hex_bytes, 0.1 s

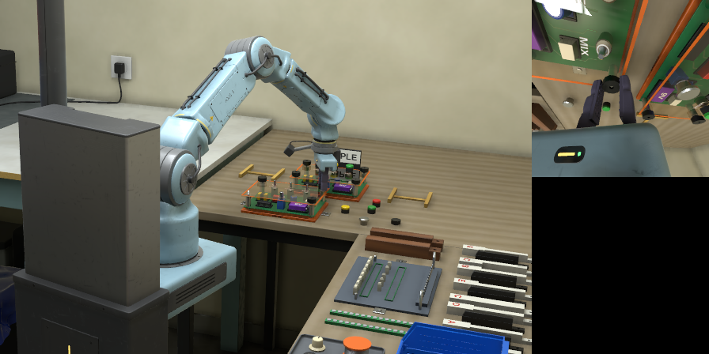R 177 712 2265, 0 100 0, -13 0 99, 23. Base. Camera 775, 1 30 96, 100 -4 0

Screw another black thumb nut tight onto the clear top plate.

7DE800800801800A82FFF800800800
